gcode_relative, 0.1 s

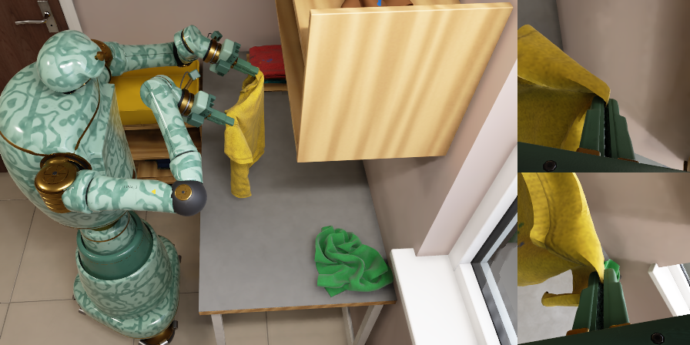R 468 -35 1227, 83 -1 -55, 52 -32 79, 3. L 547 172 1229, 87 -10 -48, 45 -25 86, 2. Base. Camera 501 -985 2193, 3 62 -78, 100 -5 0

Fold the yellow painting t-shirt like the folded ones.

T1 G91 G1 X-2.3 Y-5.3 Z-1.8 A2.5 B0.2 C-2.0 S0.0
T2 G91 G1 X8.2 Y-10.6 Z-2.1 A1.7 B-0.7 C-2.3 S0.0
